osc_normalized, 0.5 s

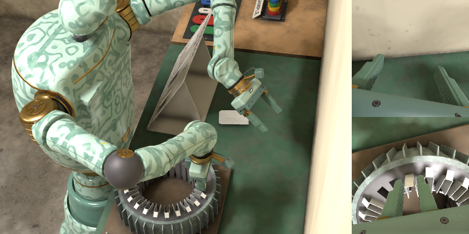R 450 -98 119, 1 0 -100, 13 -99 0, 22. L 589 128 215, 78 -16 -61, -20 -98 1, 82. Base. Camera 824 -1024 1448, -30 63 -72, 93 37 -6

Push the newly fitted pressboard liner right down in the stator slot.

[-0.077, -0.009, 0.091, 0.011, 0.017, 0.000, 0.60, 0.000, 0.000, 0.000, 0.000, 0.000, 0.000, -0.50, 0.000, 0.000, 0.000]
